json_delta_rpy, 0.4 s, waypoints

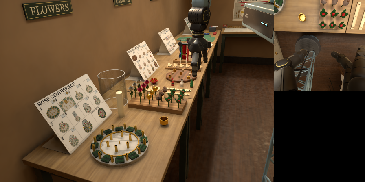R 329 -323 301, 0 -1 -100, -20 -98 1, 80, tips 0 -53 176, 30 122 159, 0 50 178, -30 122 159. Camera 377 817 692, 23 -88 -41, -97 -22 -7

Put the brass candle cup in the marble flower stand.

{"arm": {"position": {"x": 39.7, "y": 27.7, "z": -4.5}, "rotation": {"roll": 0.3, "pitch": 0.3, "yaw": 31.4}, "thumb": {"thumb_x": 0.0, "thumb_y": 0.5, "thumb_z": 0.0}, "index": {"index_x": 0.0, "index_y": 3.3, "index_z": -3.2}, "middle": {"middle_x": 0.0, "middle_y": 0.4, "middle_z": 0.0}, "ring": {"ring_x": 0.0, "ring_y": 3.3, "ring_z": -3.2}}}
